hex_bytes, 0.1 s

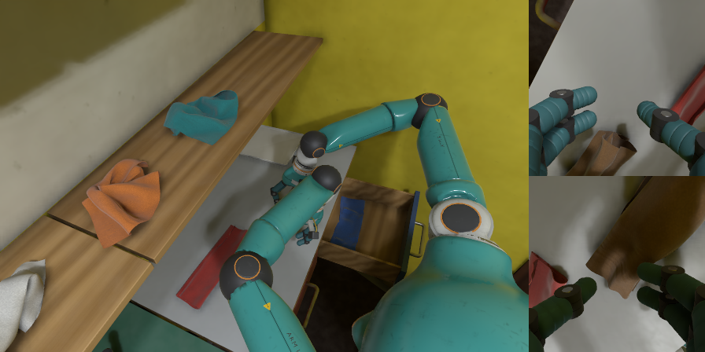R 11 755 622, -33 94 -4, 94 34 7, 34, tips 0 -26 145, 12 25 147, -12 25 147. L 20 754 495, -35 94 -2, -93 -35 -9, 34, tips 0 26 146, 12 -25 147, -12 -25 147. Base. Camera 1659, -5 71 70, 100 7 0

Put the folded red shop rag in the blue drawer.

7A97C381C7EB82A878BAE80080080080080080080080080084F88483C8167DC889BB2800800800800800800800800800800800800
